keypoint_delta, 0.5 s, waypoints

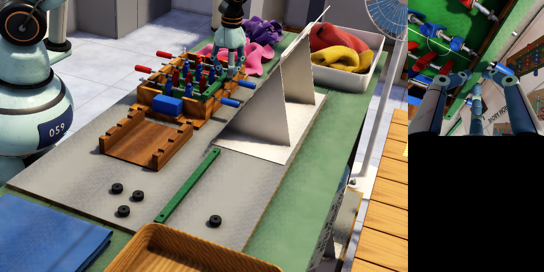R 110 617 1393, 1 100 0, 91 -1 -41, 22, tips 0 -18 147, 17 11 148, -16 11 147. Base. Camera 726, 3 52 85, 100 -6 0

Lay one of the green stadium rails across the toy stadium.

R500512500514500494487500506t500515493i495489496m505489496 B500500500
